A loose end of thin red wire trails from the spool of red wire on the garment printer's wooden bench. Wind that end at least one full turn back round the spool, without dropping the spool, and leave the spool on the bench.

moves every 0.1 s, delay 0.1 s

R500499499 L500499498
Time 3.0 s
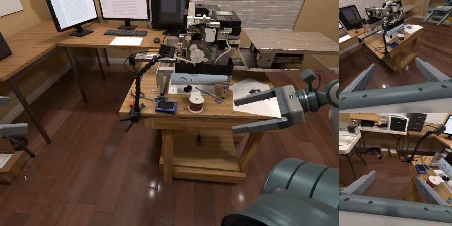C540 R552597366416550524527500596128e624623292 L408571335556551565574503433128e355587225 E461540

R500497499 L500497499
R500491499e500492501 L500492499e500493501
R500483498e500484501 L500484499e500485501
R500474498e500476501 L500475498e500477501
R500467498e501470503 L500467498e500470501
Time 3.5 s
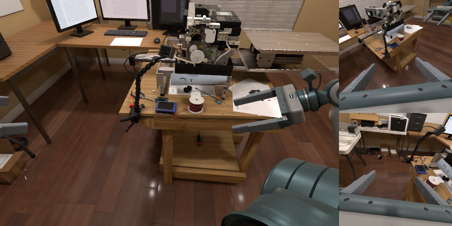C540 R552597366416550523527500596128e624622292 L408571335556551565574503433128e355586225 E461540

R500464499e502467504 L500464498e500467502
R500465499e501468503 L500465499e500468501
R500467499e501469502 L500467499e500469501
R500469499e500470501 L500469499e500471500
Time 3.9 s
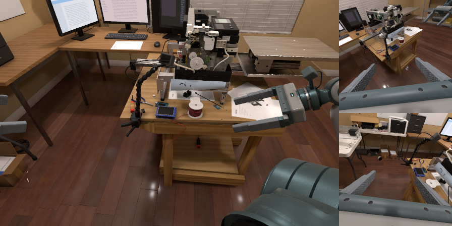C540 R552595366416550523527500596128e625621293 L408570335556551565574503433128e355585225 E461540

R500470498e500471500 L500471498e500472500
R500471498e500471500 L500471498e500472500
R500472498e499472500 L500472498e500473500
R500471499e499472500 L500471498e500472500
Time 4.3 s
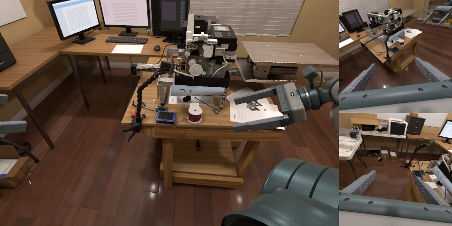C540 R552595366416550523527500596128e625621293 L408570335556551565574503433128e355585225 E461540

R500472499e499472499 L500473498e501473499
R500477499e498475497 L499477498e501476498
R500484498e498482497 L499484499e501484499
Le501492500
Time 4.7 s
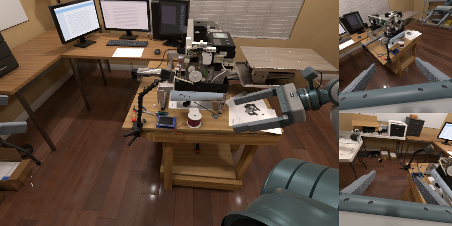C540 R552597366416550523527500596128e624622292 L408571335556551565574503433128e355586225 E461540

L500496499
R499498499
hold
hold
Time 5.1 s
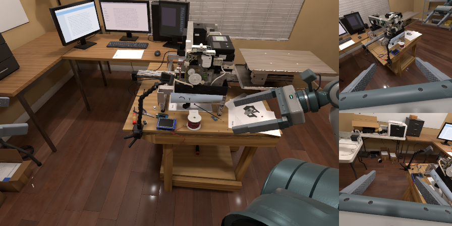C540 R552597366416550523527500596128e624623291 L408572336556552565575503433128e355587225 E461540

hold
L500499498 E504500
E523499
E551497
E574496
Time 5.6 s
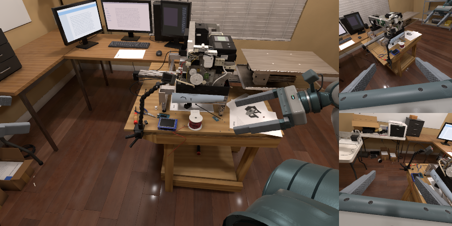C540 R558597363418550527532500595128e627623286 L412571340559551562571503430128e355587232 E463540

E578495
E558497
hold
hold
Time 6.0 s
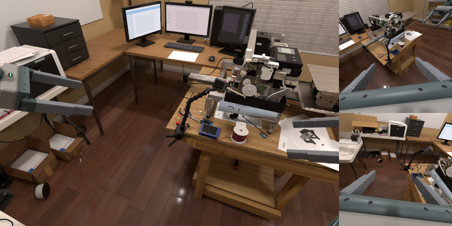C539 R594598341429550550557500582128e637624248 L447572360574551543548503412128e361588273 E480539

hold
hold
hold
hold
R503503507499502501484
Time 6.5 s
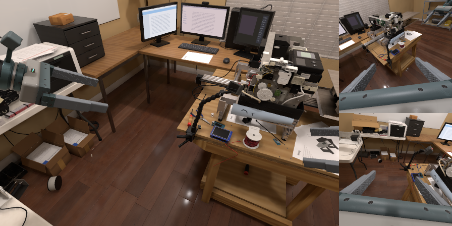C539 R596598339430550552560500580128e637624244 L451572362575551541546503411128e363588277 E482539

R507509517498505502500
R511518531497509503500
R515527542495512504500
R517536552494515504500
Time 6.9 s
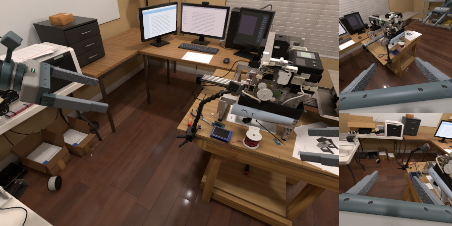C539 R599602347433549555565504576112e637625246 L451572362575551541546503411128e363588277 E482539

R518543558493517504500
R518549561493518502500
R518553562494519501500
R517555561494520499500
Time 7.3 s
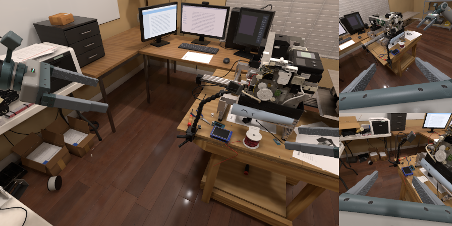C539 R605617365441551562577513563112e635627252 L451572362575552541546503411128e363588277 E482539

R516557560494520498500
R515559558495520496500
R514560557495520495500e481517529
R511561555496519493500e477519532
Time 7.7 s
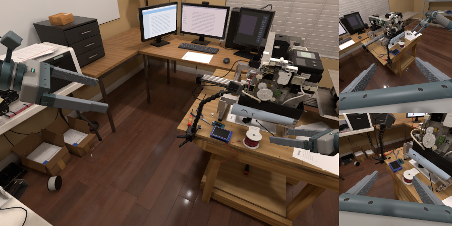C539 R609635384456557570588514545112e631631260 L451572362575552541546503411128e363587277 E482539

R509560554497518492500e474519534
R505555550498516490500e473518534
R502549545498514490500e472517533
R499539536499511490500
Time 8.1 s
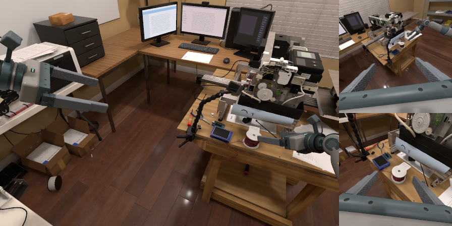C539 R611653401474562574596507528112e623637270 L451572362575552541546503411128e363587277 E482539

R498528527500508492500
R498517516500505494500
hold
hold
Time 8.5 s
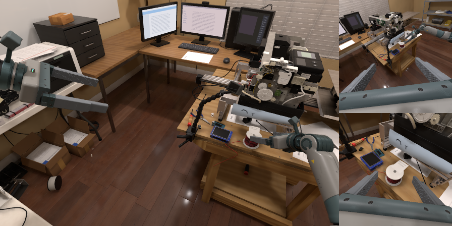C539 R611661408483564575598500522112e618640275 L451572362575552541546503411128e363587277 E482539

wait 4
R499498499
hold
R499497498
hold
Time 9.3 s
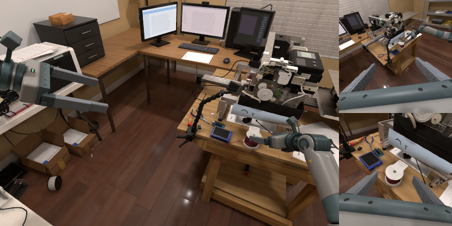C539 R611661408484564575598499521112e617640275 L451572362575551541546503411128e363588277 E482539

hold
hold
R497510511
R494521523500501501500
R491528531
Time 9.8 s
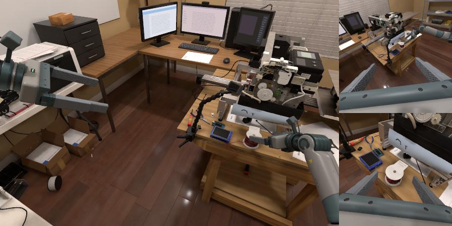C539 R610662409484564575598499521112e616640277 L451572362575551541546503411128e363588277 E482539

R491527532
R493522526500501500500
R495517519
R496510511
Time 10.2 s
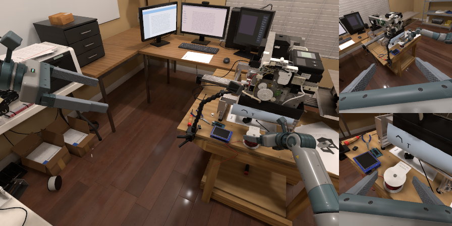C539 R608671418484564575598501520112e612641285 L451572362575552541546503411128e363587277 E482539

R498504505500501500460
R499500502500500500460
R500499500500500500460
R500498499500500500460
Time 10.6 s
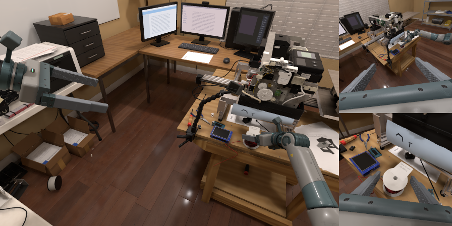C539 R607673421484565575598501520073e611641286 L451572361575551541546503411128e363587277 E482539

R500498499501500500490
R500498499501500500490
R500498499500500500490
hold
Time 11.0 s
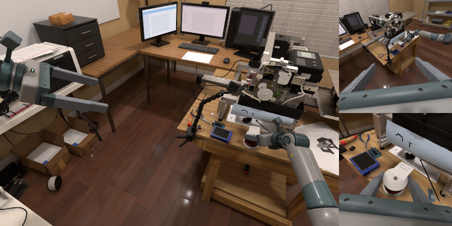C539 R607673421484564575598501520073e611641286 L451572361575551541546503411128e363588277 E482539

hold
hold
R499498499
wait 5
R499498499
hold
hold
R503493494 L505503496497500495460
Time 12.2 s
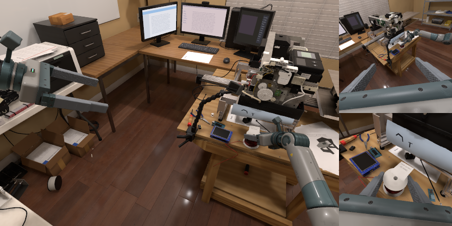C539 R607673421484565575598501520073e611641286 L451572361575551541546503411128e363587277 E482539

R507486488 L512508493494500491460
R507473478 L519513490491500486460
R502461469501500500500e511500477 L523514487488500482500
R489453458500499500500 L524515486487499480460
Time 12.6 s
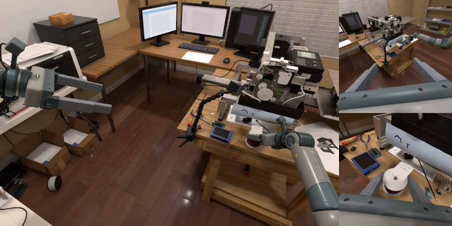C539 R609667416485565575598501520073e614640282 L456575359581545537545490411088e364594275 E482539

R474452452500496500500 L523515486485499479460
R454463451499489501500 L522514486484499478460
R438476453499481503500 L521513487484499478477
R426487458499475504500 L520512488484498479500
